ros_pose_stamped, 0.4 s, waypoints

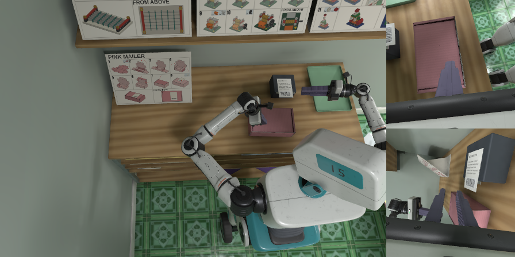R 561 -208 956, 26 93 -27, -7 -26 -96, 26. L 431 20 930, -8 -50 -86, -99 15 0, 0. Base. Camera -40 438 2203, 35 -5 -93, -13 -99 0
right_pose: {position: {x: 0.5613, y: -0.2080, z: 0.9555}, orientation: {x: -0.791, y: 0.107, z: -0.081, w: 0.597}}
right_gripper: {position: 0.0260}
left_pose: {position: {x: 0.4307, y: 0.0199, z: 0.9298}, orientation: {x: 0.629, y: -0.733, z: 0.169, w: 0.198}}
left_gripper: {position: 0.0000}
base: {forward: 0.0000, left: 0.0000, turn_left: 0.000}

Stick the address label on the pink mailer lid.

right_pose: {position: {x: 0.5643, y: -0.2010, z: 0.8864}, orientation: {x: -0.749, y: 0.102, z: -0.087, w: 0.649}}
left_gripper: {position: 0.0002}
base: {forward: -0.0001, left: -0.0001, turn_left: 0.000}
